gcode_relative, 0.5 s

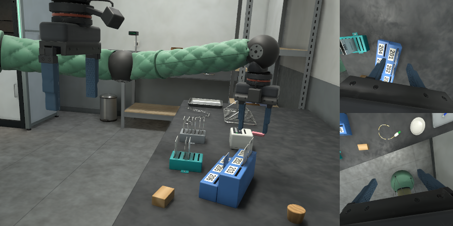R 687 -19 287, 0 0 -100, 0 -100 0, 110. L 1008 365 163, 0 0 -100, 98 -20 0, 56. Camera 973 -468 392, -24 94 -24, 97 25 5

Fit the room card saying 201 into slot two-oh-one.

T1 G91 G1 X-0.6 Y0.2 Z0.4
T2 G91 G1 X-18.4 Y45.2 Z63.0 A-0.1 B-0.2 C0.0 S109.9
